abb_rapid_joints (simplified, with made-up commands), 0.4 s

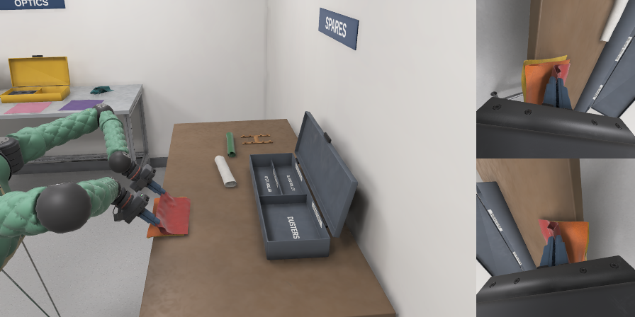R joints 110 24 -115 128 48 -79 23, 675 35 851, 72 2 -69, -69 -2 -72, 2. L joints 91 65 -97 138 39 -76 -7, 669 257 851, 72 2 -69, 69 2 72, 2. Torso joints 494. Base. Camera 929 -1254 1686, 4 91 -42, 100 -5 -2
T_ROB_R: MoveAbsJ [109.9,23.6,-115.1,128.0,47.7,-78.9,22.7], v10, fine, tool0;
T_ROB_R: g_MoveTo 2.3;
T_ROB_L: MoveAbsJ [90.8,65.0,-97.1,138.1,39.2,-75.9,-7.4], v10, fine, tool0;
T_ROB_L: g_MoveTo 2.2;
Set_torso [493.9];
Set_base [0.0,0.0,0.0];

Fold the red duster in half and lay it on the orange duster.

T_ROB_R: MoveAbsJ [107.5,21.2,-118.3,132.1,36.2,-86.2,30.5], v100, fine, tool0;
T_ROB_R: g_MoveTo 0.0;
T_ROB_L: MoveAbsJ [87.0,66.6,-100.3,142.8,23.8,-76.5,-1.0], v100, fine, tool0;
T_ROB_L: g_MoveTo 0.0;
Set_torso [495.3];
Set_base [0.0,0.1,0.0];
